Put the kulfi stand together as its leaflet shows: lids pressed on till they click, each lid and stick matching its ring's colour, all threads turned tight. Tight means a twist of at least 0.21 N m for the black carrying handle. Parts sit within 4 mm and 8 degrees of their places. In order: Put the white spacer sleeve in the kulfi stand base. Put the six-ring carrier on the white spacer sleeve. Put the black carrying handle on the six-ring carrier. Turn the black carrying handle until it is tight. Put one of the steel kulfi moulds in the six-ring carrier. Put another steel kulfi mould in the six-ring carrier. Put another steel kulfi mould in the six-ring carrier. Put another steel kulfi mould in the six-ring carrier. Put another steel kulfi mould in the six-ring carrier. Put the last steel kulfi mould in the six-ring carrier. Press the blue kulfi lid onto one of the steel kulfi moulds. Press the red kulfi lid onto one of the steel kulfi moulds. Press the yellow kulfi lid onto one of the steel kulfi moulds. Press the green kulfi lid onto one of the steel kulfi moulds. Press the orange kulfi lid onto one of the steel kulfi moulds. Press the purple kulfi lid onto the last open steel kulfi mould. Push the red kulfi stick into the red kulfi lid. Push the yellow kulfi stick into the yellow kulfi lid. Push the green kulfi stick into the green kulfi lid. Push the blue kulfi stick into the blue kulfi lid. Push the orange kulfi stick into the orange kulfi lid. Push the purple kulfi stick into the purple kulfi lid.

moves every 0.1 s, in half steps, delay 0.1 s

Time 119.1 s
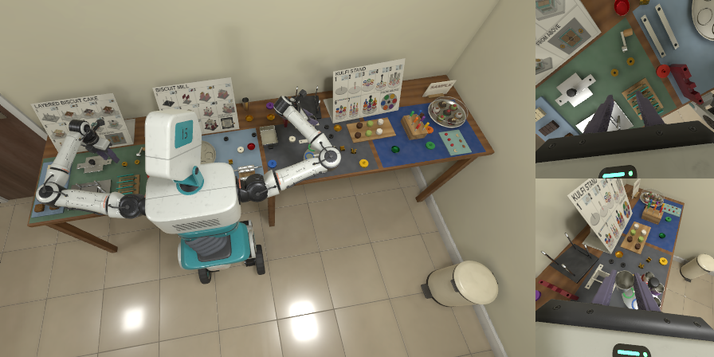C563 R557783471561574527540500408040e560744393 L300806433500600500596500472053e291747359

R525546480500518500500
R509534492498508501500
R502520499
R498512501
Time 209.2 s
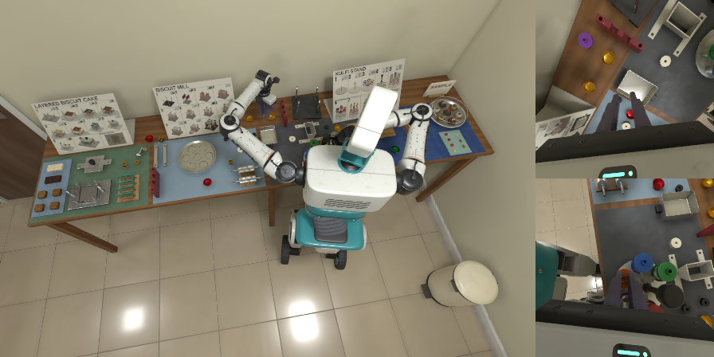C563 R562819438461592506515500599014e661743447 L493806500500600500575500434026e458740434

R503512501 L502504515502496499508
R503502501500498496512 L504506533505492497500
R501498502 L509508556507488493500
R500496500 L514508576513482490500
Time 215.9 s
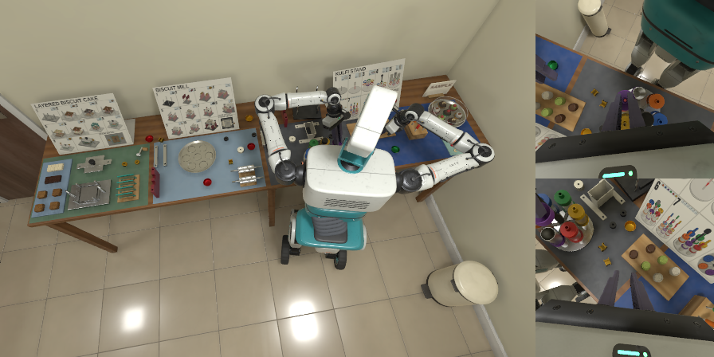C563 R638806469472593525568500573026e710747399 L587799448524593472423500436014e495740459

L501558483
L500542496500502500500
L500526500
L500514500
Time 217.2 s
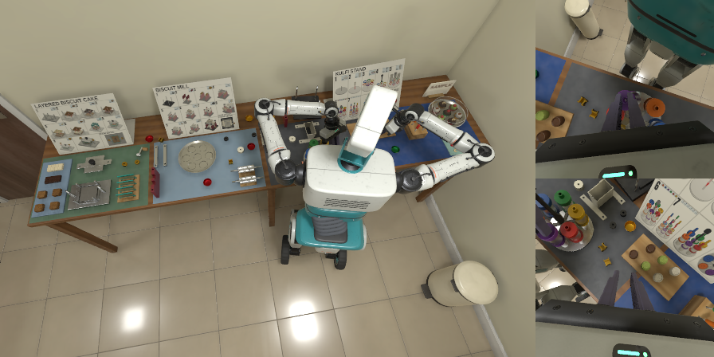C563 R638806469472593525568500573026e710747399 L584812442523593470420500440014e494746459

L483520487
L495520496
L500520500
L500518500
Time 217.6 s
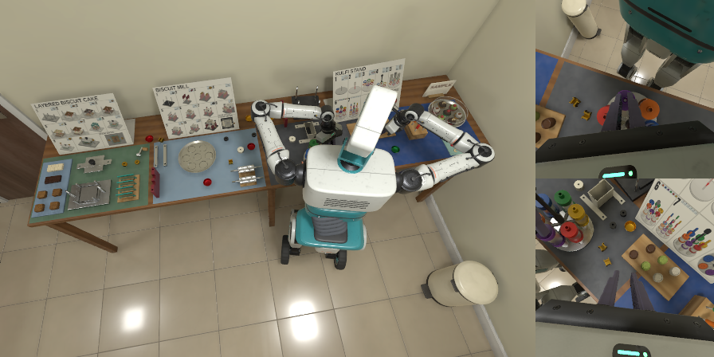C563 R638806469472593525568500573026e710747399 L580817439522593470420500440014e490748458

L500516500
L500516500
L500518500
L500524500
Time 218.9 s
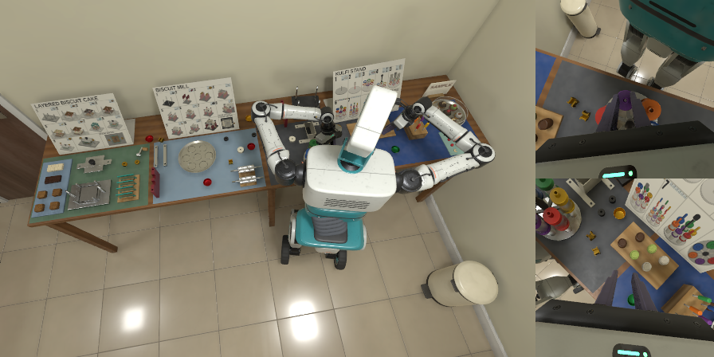C563 R658806475480596519569500573032e710746398 L580817439522593470420500440026e490749458

R625500542485504483500 L493438500500496500500e488464491
R626498544487504482500 L479416497500490500500e472454482
R628498543487502482500 L443422495500478500500e431462461
R625500542487502482500 L407444499500466500500e391478434
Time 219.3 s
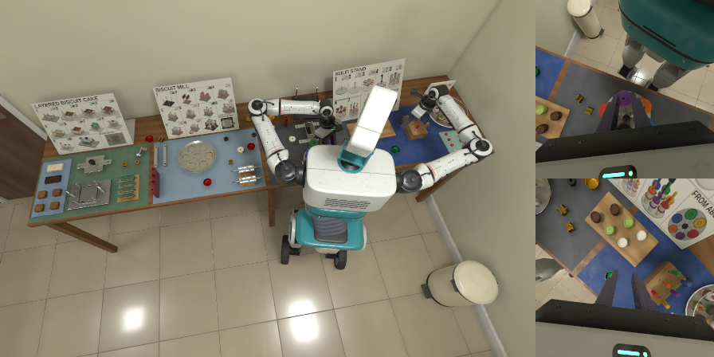C563 R682805483489599510570501571032e708744403 L577804439524593472424500436026e487743456

R611502539488502484500 L385472513497454499500e370500409
R594506533489502486500 L380492530497446499500
R560518521494502490500 L381500548498442501500
R527528509 L384502563499440503500
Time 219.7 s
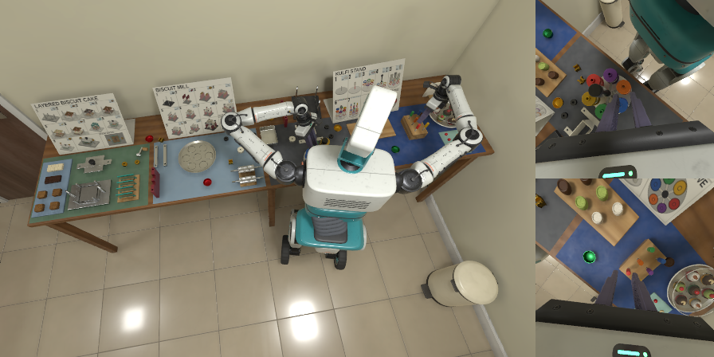C563 R704806491498600500571502570032e702743415 L552798444534592482452501412026e461742437

R509524504 L387504573499440503500
R501514502 L389504579499442503500
R498508501 L390502585498440501500
L391502589499440503500
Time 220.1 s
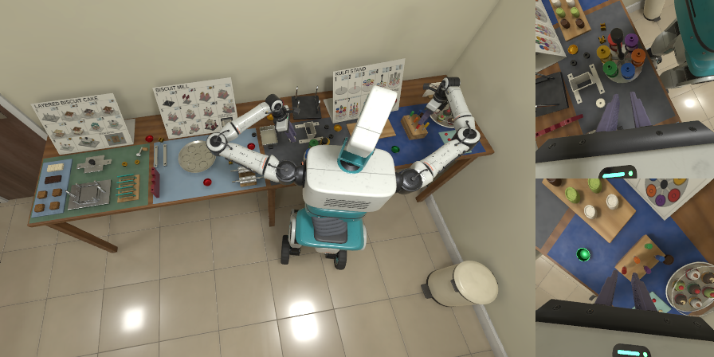C563 R706810491500600500571500570032e701744416 L528798460538592498495500400026e446749416

L393504590499440503500
R501500502 L394504592501440502500
L393502593501440502500
L393502593499440503500
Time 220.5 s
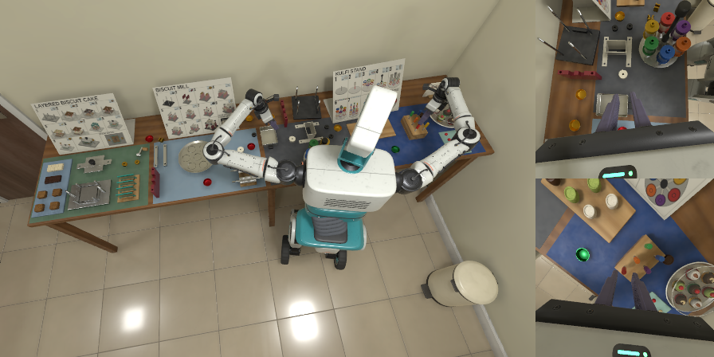C563 R707810491500600500571500570032e701745416 L505798479535592514539499408026e443752408

L393504593499440503500e505492508
L393506590502442503500
L407514577502450503500
L428530559501460502500
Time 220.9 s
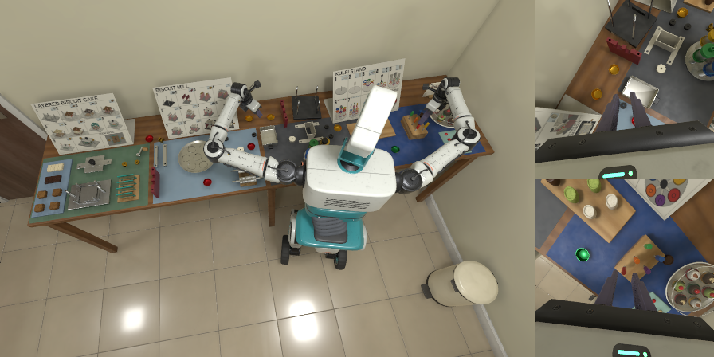C563 R706810491500600500571500570032e701745416 L480799500525593528577499436026e444751410

L458538535501476502500
L482536513
L495522503
hold
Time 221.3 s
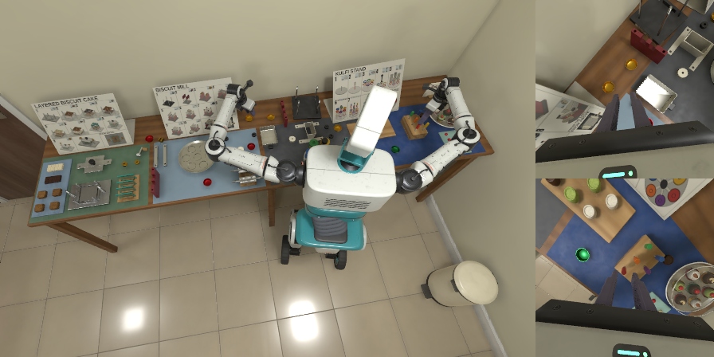C563 R706810491500600500571500570032e701745416 L475806505521593531583499444026e444751411

L500502500
hold
R500504500
R499516498
R498530497
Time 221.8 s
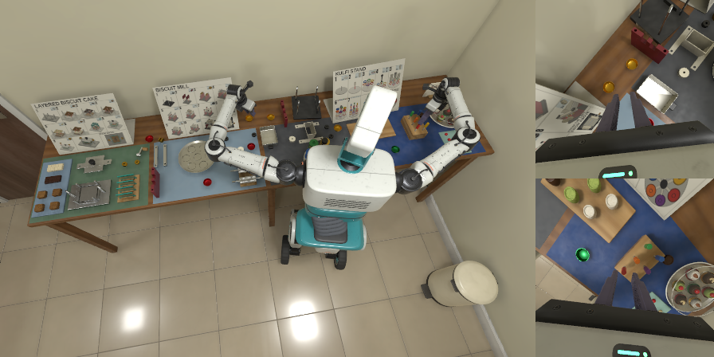C563 R706811491500600500571500570032e701745416 L475806505521593531583500444026e444752411

R499544498
R500550500
R500538500
R500522500
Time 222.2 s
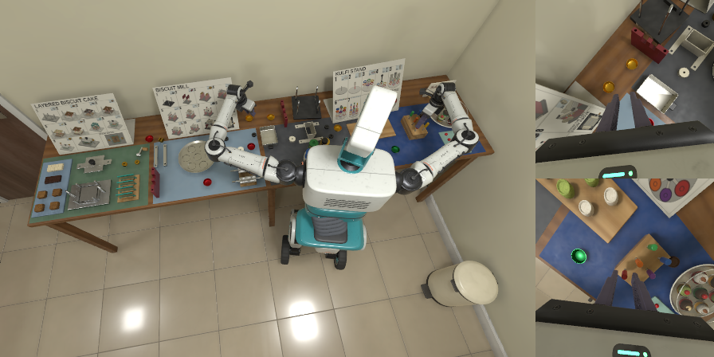C563 R706820491500600500571500570032e702749416 L475806505521593531583500444026e444752411

R500510500
hold
hold
R500500500500500500468
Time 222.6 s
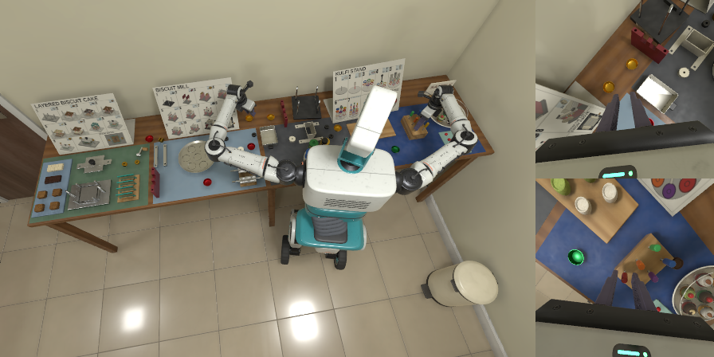C563 R706822491500600500571500570032e702749416 L475806505521593531583500444026e444752411

hold
hold
hold
hold
hold
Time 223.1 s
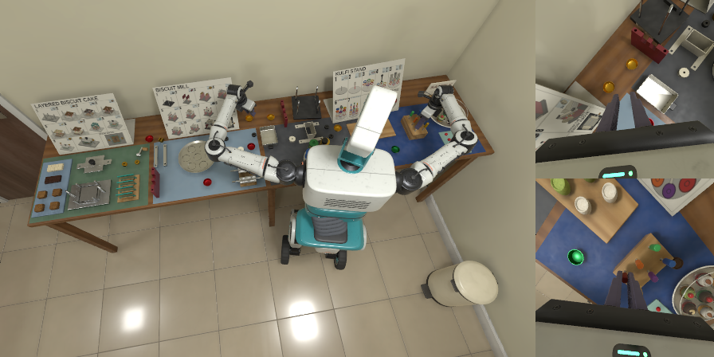C563 R706822491500600500571500570012e702749416 L475806505521593531583500444026e444752411

hold
hold
R499486498
R499468498
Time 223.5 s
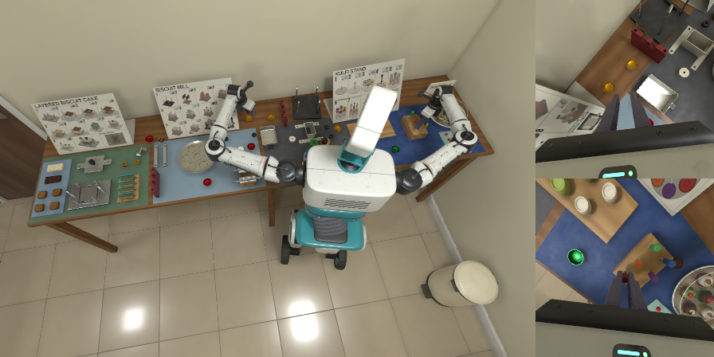C563 R706822491500600500571500570012e702749416 L475806505521593531583500444026e444752411

R500442500
R497420499
R480404494
R457400487
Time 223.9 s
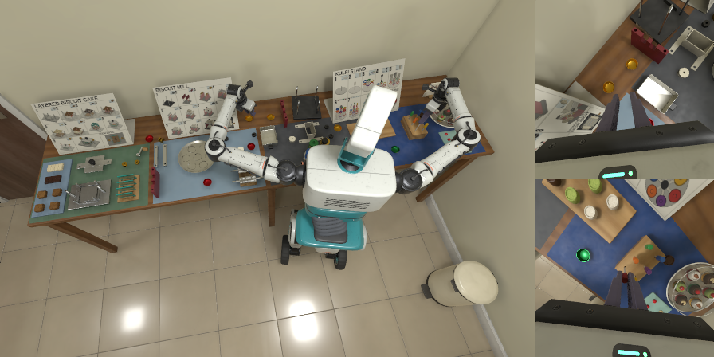C563 R704805491500600500571500570012e702743415 L475806505521593531583500444026e444752411

R426424476
R399458466e505478485
R385482463e503482489
R380492462
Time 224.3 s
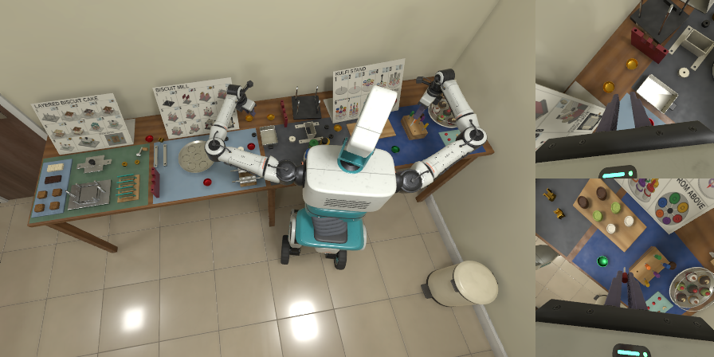C563 R684793484501600501571499570012e702738412 L475806505521593531583500444026e444751411

R380496462
R380496462
R378496463
R380496462e473476529
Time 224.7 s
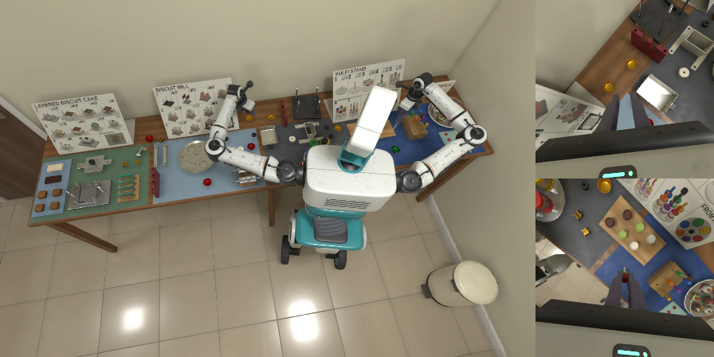C563 R658792476501600501571499570012e700735415 L475806505521593531583500444026e444751411

R378496463
R378496463
R380496462
R380496462
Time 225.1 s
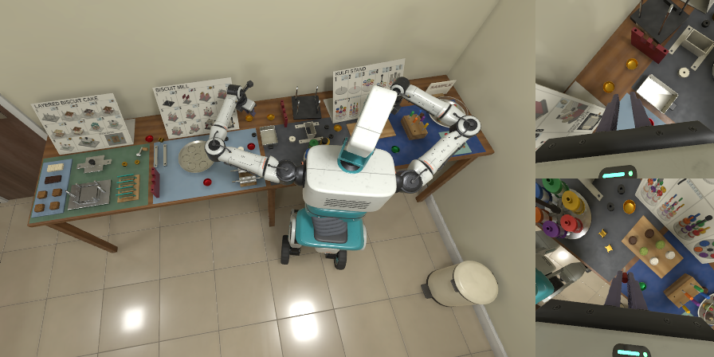C563 R632791468501600500571499570012e691730423 L475806505521593531583500444026e444751411

R380496462
R381496461e426466544
R380494462e419466541
R383494464
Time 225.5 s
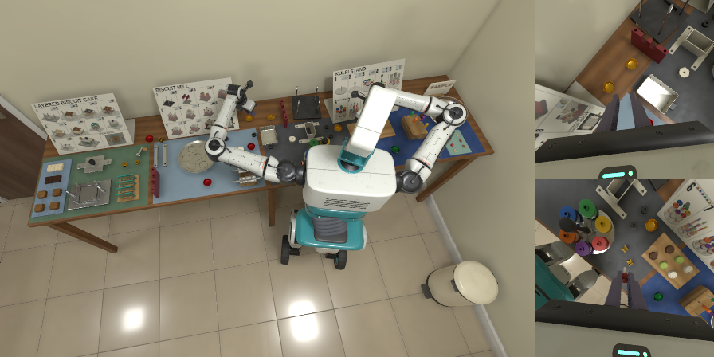C563 R609790461501600500571499570012e680725431 L475806505521593531583500444026e444751411

R397498467
R415504473
R447514483
R479524492
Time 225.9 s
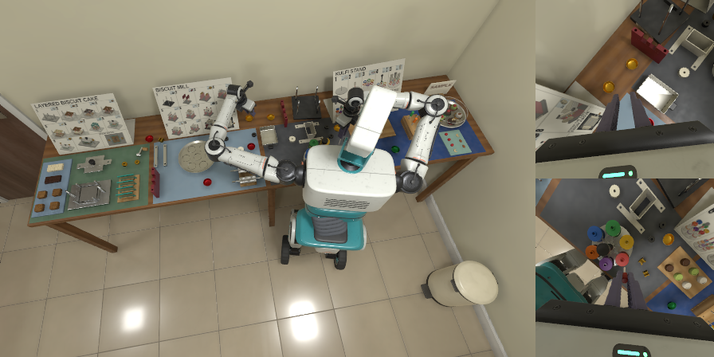C563 R588790454501600500571499570012e662721439 L475806505521593531583500444026e444751411

R496522500
R500514500
R500506500
hold
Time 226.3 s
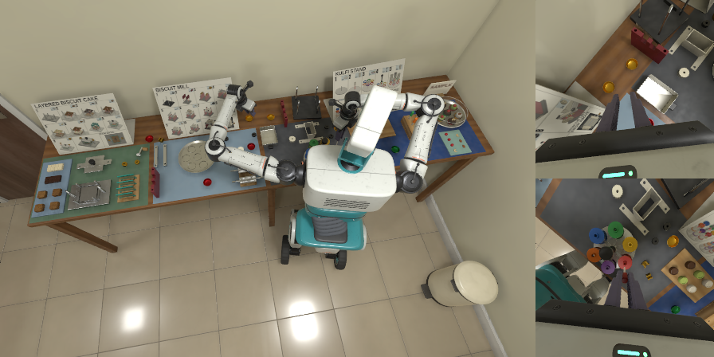C563 R586794454500600500571500570012e660722440 L475806505521593531583500444026e444751411

hold
hold
R500500500
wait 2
R496510505501500502500
R491520508502500503500
R494522506
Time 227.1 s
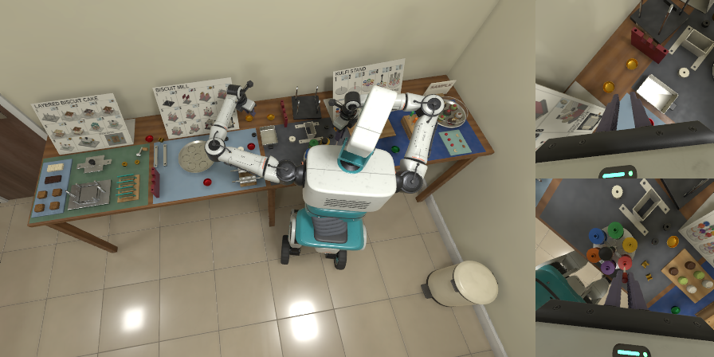C563 R586796455499600501571500570012e660723441 L475806505521593531583500444026e444751411

R498520501
R500526500
R500536500
R500546500
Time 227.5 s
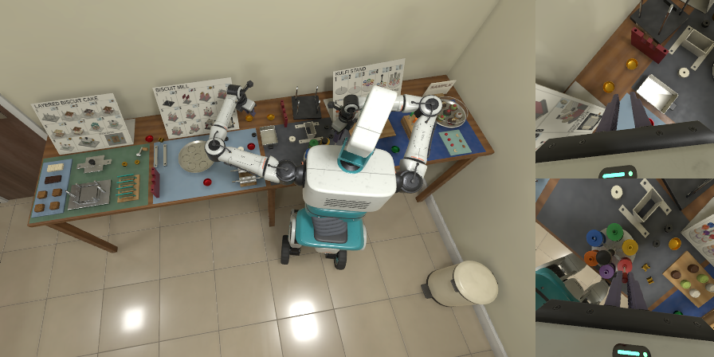C563 R585800455499600501571500570012e660725442 L475806505521593531583500444026e444751411

R500552500
R500550500
R500546500e497514507
R500534500
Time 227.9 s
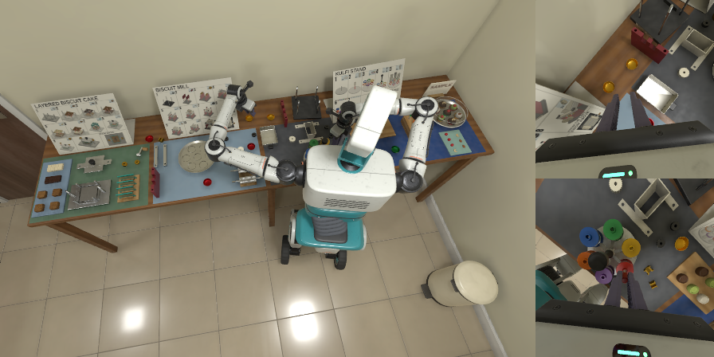C563 R585812455499600501571500570012e659731444 L475806505521593531583500444026e444751411

R500522500
hold
hold
hold
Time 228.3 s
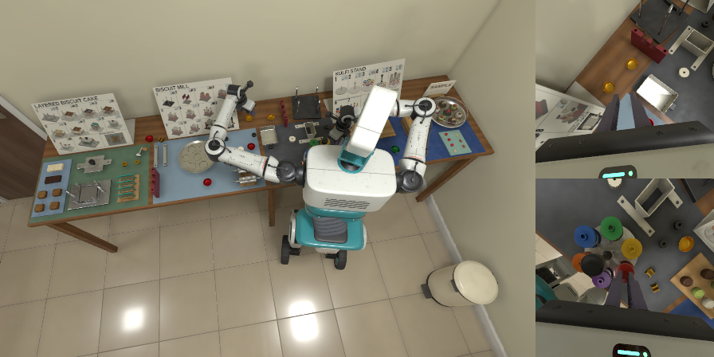C563 R585816455498600501571500570012e659732445 L475806505521593531583500444026e444751411

R500500500
hold
hold
hold
R500500500500500500514
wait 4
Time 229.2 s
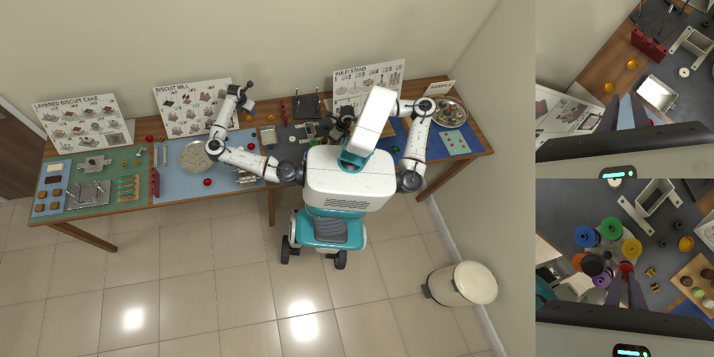C563 R585816455498600501571500570026e659732445 L475806505521593531583500444026e444751411

hold
R500496500
R500484500
R503464501
R509436504
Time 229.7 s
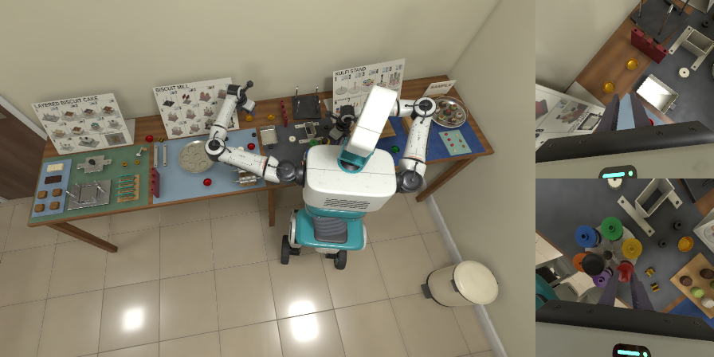C563 R585813455499600501571500570026e659730444 L475806505521593531583500444026e444751411

R531426509500500500506
R572446521
R604474532
R618492535
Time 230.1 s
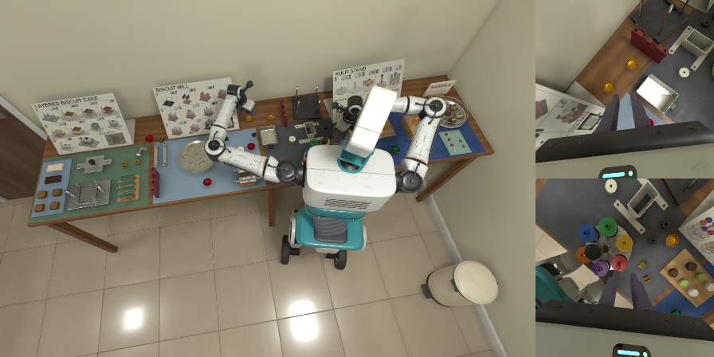C563 R593801457498600502571500570026e667726439 L475806505521593531583500444026e444751411

R621502535e584518450
R623506534e576520448
R623506534501500497500e567522449 L500500500
R623508534e558524450
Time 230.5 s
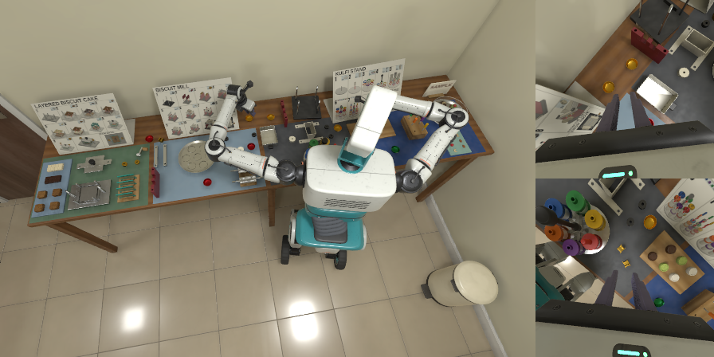C563 R623800466498600501571501570032e691732425 L475806505521593531583500444026e444751411

R622506537e547524454
R621506535e539520457
R621506535499500498500
R622504537
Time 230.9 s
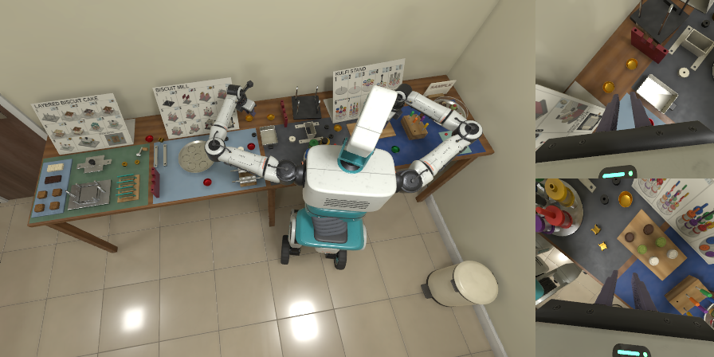C563 R647802472498600501571501570032e699736417 L475806505521593531583500444026e444751411

R622506537500500496500
R621506535
R621506535
R622504537e502504499
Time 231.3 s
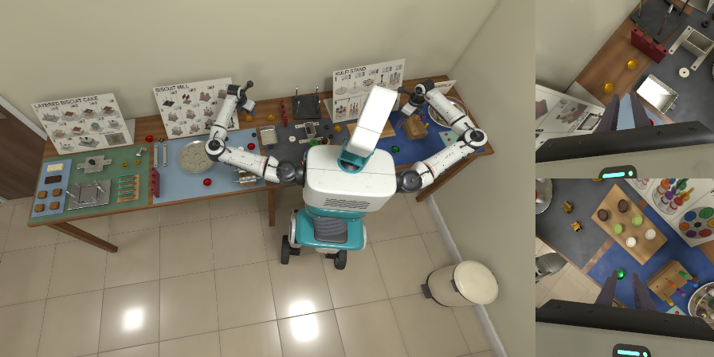C563 R674803480499600500571501570032e704740411 L475806505521593531583500444026e444751411

R622504537e495500510
R620504538e489504524
R614508535501500497500e482506535
R603508533
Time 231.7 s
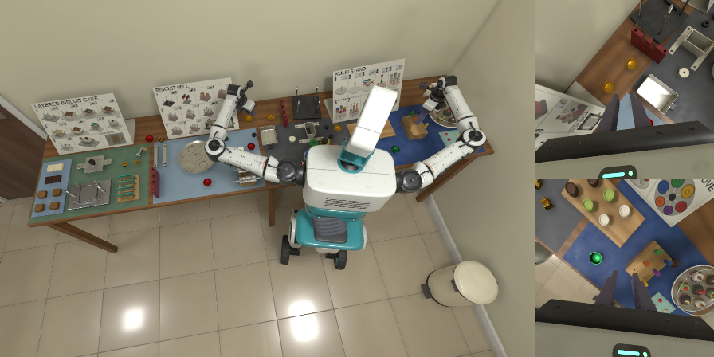C563 R704804488499600500571501570032e702742415 L475806505521593531583500444026e444751411

R578512527
R541522517
R514526508
R503520505501500497500
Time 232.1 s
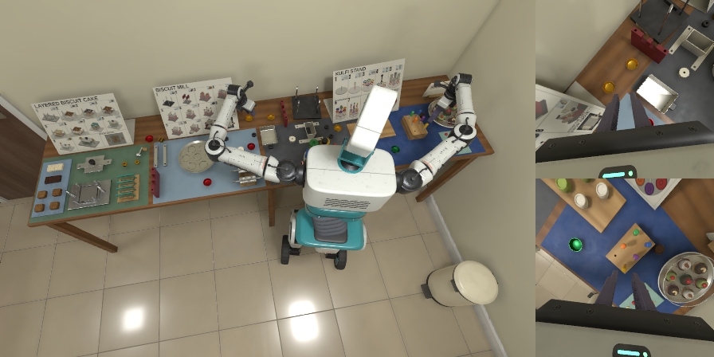C563 R719808492499600500571501570032e698744421 L475806505521593531583500444026e444751411

R499510503
hold
R498502501
hold
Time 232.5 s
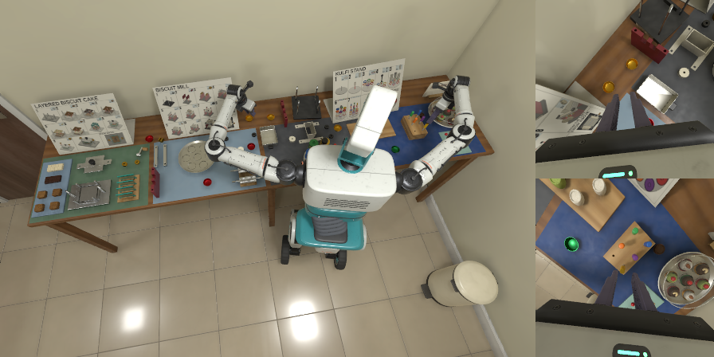C563 R719810493500600500571500570032e698745421 L475806505521593531583500444026e444751411

hold
hold
R494514499
R490530495
R492544495
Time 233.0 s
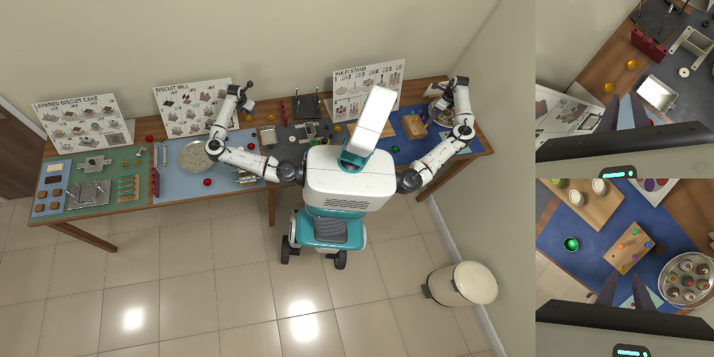C563 R718813493500600500571500570032e699746420 L475806505521593531583500444026e444751411

R498548497
R499540498
R498524501
R500510500
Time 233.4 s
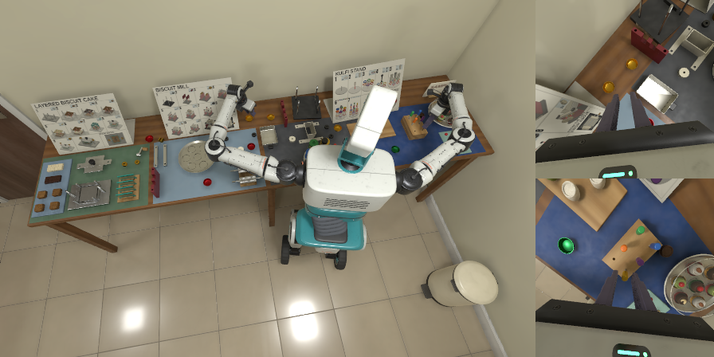C563 R717821492500600500571500570032e700749419 L475806505521593531583500444026e444751411

hold
hold
R500500500500500500468
hold
hold
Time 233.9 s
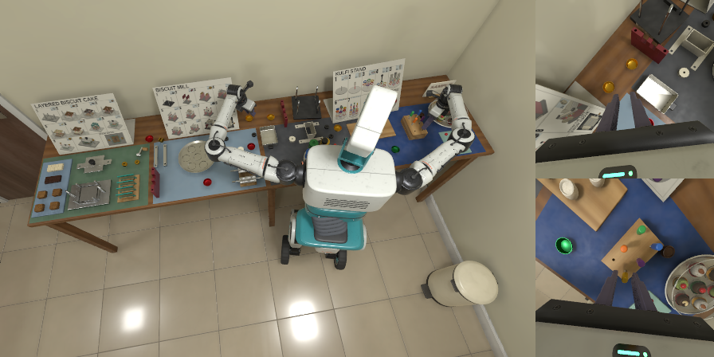C563 R717822492500600500571500570032e700750419 L475806505521593531583500444026e444751411

hold
R500502500
hold
hold
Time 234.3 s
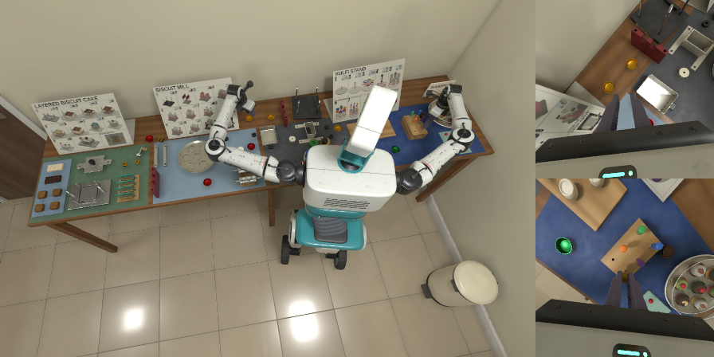C563 R717822492500600500571500570012e700750419 L475806505521593531583500444026e444751411

hold
R500486500
R500468500
R498438501
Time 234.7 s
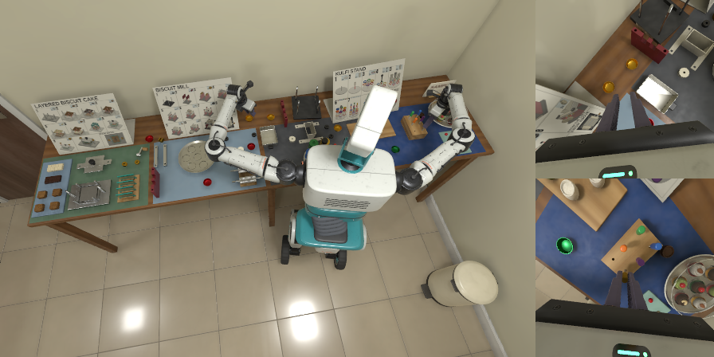C563 R717819492500600500571500570012e700748419 L475806505521593531583500444026e444751411

R496416500
R476400496
R450400491
R418428482e506464480
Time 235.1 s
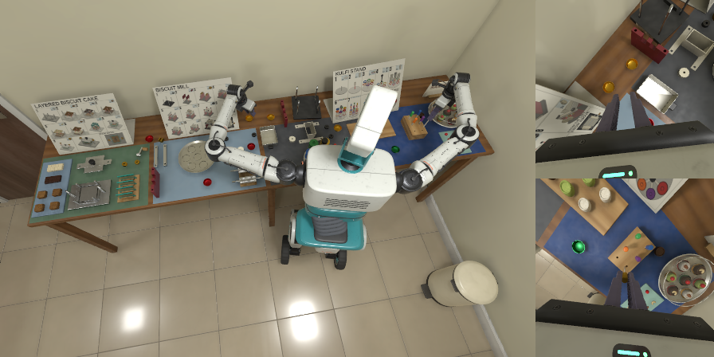C563 R713801492500600500571500570012e700743418 L475806505521593531583500444026e444751411

R392462478e509474476
R379484476
R376492476
R374496475
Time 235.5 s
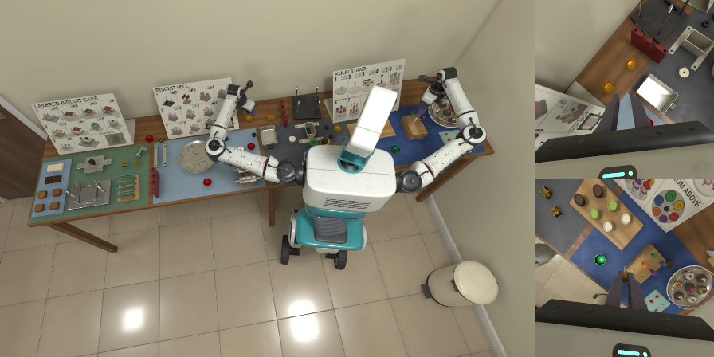C563 R687793486501600500571499570012e701736414 L475806505521593531583500444026e444751411

R372496476
R372496476
R373496478e475480525
R375498477e468476532
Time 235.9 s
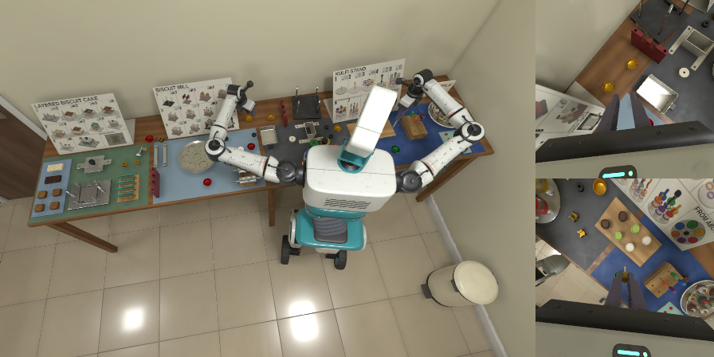C563 R662792482501600500571499570012e699735416 L475806505521593531583500444026e444751411

R374496475e462478538
R374496475e455480542
R375496477e448478542
R375496477
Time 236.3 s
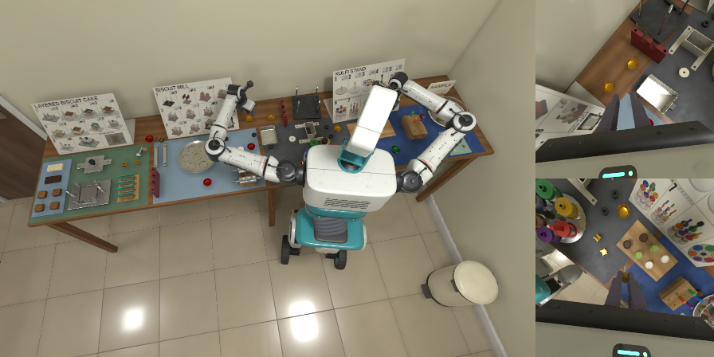C563 R635791477501600500571499570012e690729424 L475806505521593531583500444026e444751411

R375494477
R375494477
R375494477
R376496476
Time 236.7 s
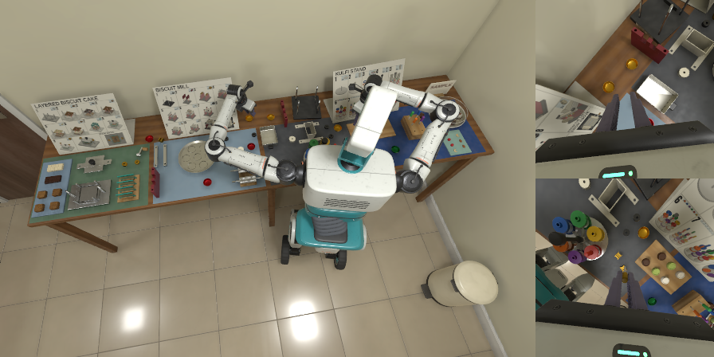C563 R607790472501600500571499570012e675725435 L475806505521593531583500444026e444751411

R379496476e409482528
R390498479e414484521
R408502482e427492515
R444516490e454502510
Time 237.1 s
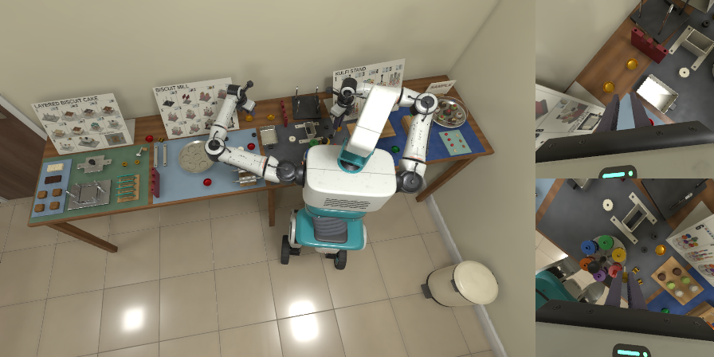C563 R580789466501600500571500570012e650721443 L475806505521593531583500444026e444751411

R477526498
R496522500
R502514499
hold
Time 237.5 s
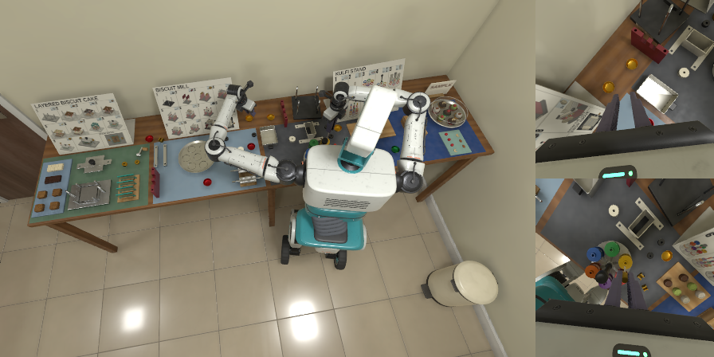C563 R577793466500600500571500570012e648722444 L475806505521593531583500444026e444751411

R501502502
hold
hold
hold
R496510505
